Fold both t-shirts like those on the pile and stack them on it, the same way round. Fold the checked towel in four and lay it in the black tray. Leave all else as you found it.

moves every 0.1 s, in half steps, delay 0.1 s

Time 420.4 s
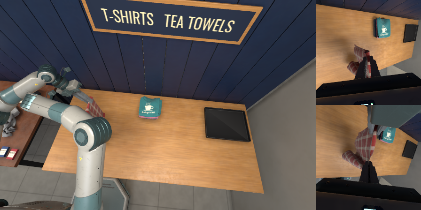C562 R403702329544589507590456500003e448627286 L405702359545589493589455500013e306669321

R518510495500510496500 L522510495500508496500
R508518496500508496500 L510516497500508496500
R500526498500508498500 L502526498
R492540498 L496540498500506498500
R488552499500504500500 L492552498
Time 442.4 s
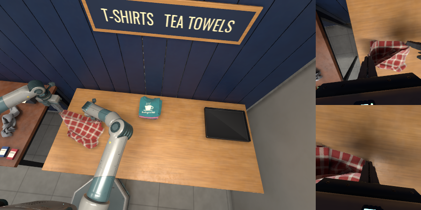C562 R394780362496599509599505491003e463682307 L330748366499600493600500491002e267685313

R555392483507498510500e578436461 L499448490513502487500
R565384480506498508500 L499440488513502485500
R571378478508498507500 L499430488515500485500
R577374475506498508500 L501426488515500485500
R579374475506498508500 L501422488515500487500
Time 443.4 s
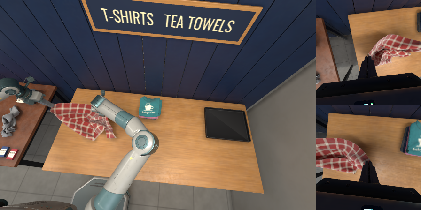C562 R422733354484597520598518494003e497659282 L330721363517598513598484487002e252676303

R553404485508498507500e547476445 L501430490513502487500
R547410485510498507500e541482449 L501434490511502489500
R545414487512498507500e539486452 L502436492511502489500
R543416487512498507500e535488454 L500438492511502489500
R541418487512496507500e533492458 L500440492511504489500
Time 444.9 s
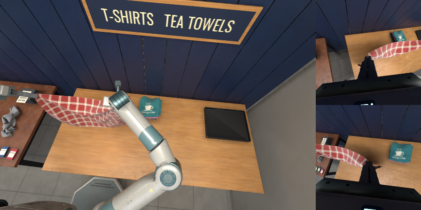C562 R446686348468586540594533505003e517653255 L331686359539586534592467477002e243668294

hold
hold
hold
hold
hold
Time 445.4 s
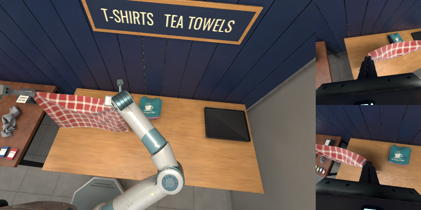C562 R448683348467584542594534507003e518653254 L331683359541584535591466475002e242668293

hold
hold
L498498496
R498498496
hold
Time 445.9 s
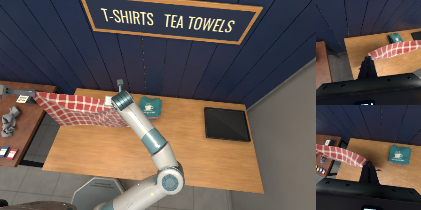C562 R448683348467584543594534507003e518653254 L331683359541584535591466475002e242668293

hold
hold
hold
hold
hold
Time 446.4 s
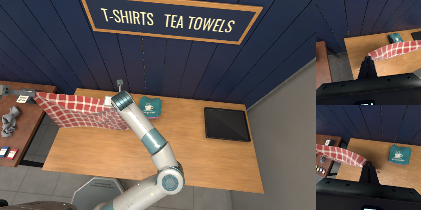C562 R447683348467584543594534507003e518653254 L331683359541584535591466475002e242668293

hold
hold
hold
hold
hold
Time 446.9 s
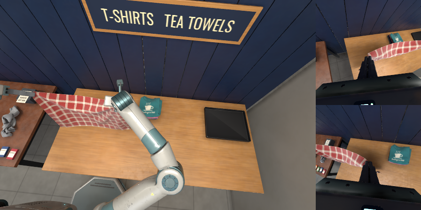C562 R447683348467584542594534507003e518653254 L331683359541584535591466475002e242668293

hold
hold
hold
hold
hold
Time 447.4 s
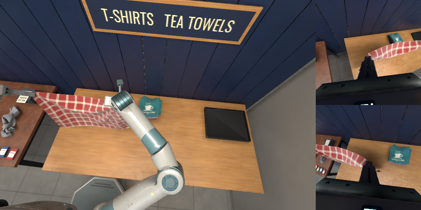C562 R447683348467584542594534507003e518653254 L331683359541584535591466475002e242668293

hold
hold
hold
hold
hold
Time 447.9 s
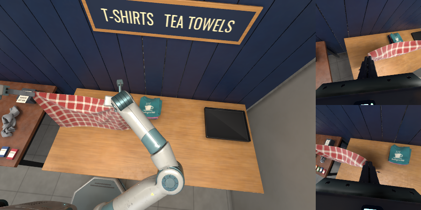C562 R447683348467584542594534507003e518653254 L331683359541584535591466475002e242668293

hold
hold
hold
hold
hold
R506498526502500502500 L502498526
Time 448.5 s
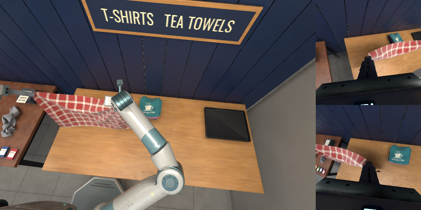C562 R447683348467584542594534507003e518653254 L331683359541584535591466475002e242668293

R509498556 L501498556502500500500
R513500579504500500500 L503500578
R513502585 L503502586504500500500
R513502577e467498546 L501502580e536498528
R510500568504500500500 L500500570506498500500
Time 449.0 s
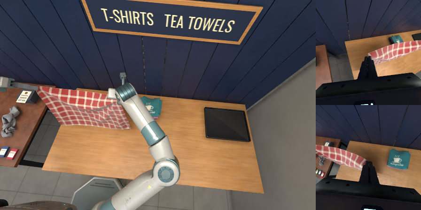C562 R449683360466584543594534507003e514654260 L331683372541584535591466475002e247668297

R510498558506500500500 L500498558506498500500
R509500550 L501498550506498500500
R509502544 L501502544
R506504538504500500500 L500504538504500500500
R504504526504502500500 L502504526504500500500
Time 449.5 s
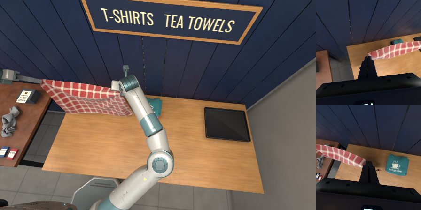C562 R452684372466583545594534508003e508654268 L331684384541583538591467474002e253667302

R503504516 L501504516504500498500
R500506504 L500508504
R500514496 L498514498
R500524492 L498524492500500500500
R499534488498500500500 L499534488498500500500
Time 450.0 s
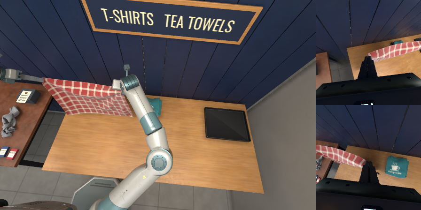C562 R452686374467582546594534508003e509656269 L331686386542582539591466474002e253669302

R499542484 L499542484496500500500
R499548480496500500500e512518495 L499548480496500500500
R499550476e514518493 L497550476
R496550472496498500500e514518493 L496552472496500500500
R496548464494498500500 L496548464494500500500
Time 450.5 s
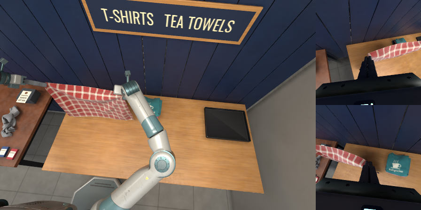C562 R451696371467583545594534508003e512659266 L331696383541583538591466475002e249674301

R495548454490500501500 L495548454490502501500
R494548438488500501500 L494548438488502501500
R491550422488500501500 L493548422486502501500
R490550408488500503500 L490550408486500501500
R490550400488500503500e533518458 L490550400486500501500
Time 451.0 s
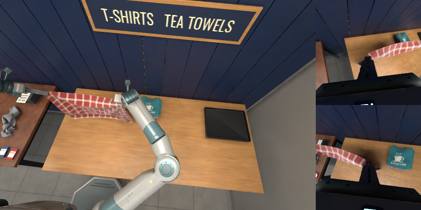C562 R450705361466585540594534506003e516662263 L330705373541585532591465477002e244678298

R490550398486500503500e531516458 L490550398486500501500
R490550400486498501500 L490550400486500501500
R490550404486498501500 L490552404486500501500
R490552406484498501500 L490552406484502501500e470512470
R490552408484500501500 L490552408484502501500e472510470
